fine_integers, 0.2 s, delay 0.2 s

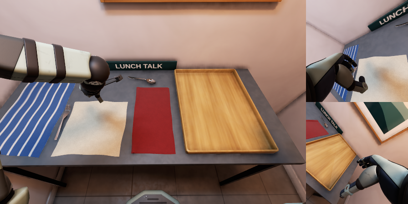R 326 -449 398, 0 0 -100, 100 0 0, 81, tips 13 -10 103, 18 89 104, 3 90 105, -11 90 102. L 506 235 187, 1 1 -100, -69 -72 -1, 21, tips 13 -15 91, 14 -61 91, 5 -37 63, -9 -33 55. Base. Head 0 53. Camera 126 -1 651, 61 0 -79, 0 -100 0
32554,-44872,39815,-22194,-22203,2,8060,1252,-1033,10330,1776,8897,10428,330,8962,10529,-1055,8988,10218,50575,23513,18697,-29037,11625,-20,2135,1338,-1470,9084,1379,-6066,9145,501,-3663,6284,-879,-3344,5544,0,0,0,-12,9178

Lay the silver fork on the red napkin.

32565,-44818,39828,-22204,-22210,4,8060,1251,-1032,10330,1776,8897,10428,329,8961,10529,-1056,8988,10219,50669,32567,13581,-30387,7146,-70,1877,1379,-1680,9080,1383,-6043,9138,501,-3663,6188,-877,-3344,5534,4,21,1,-21,9176
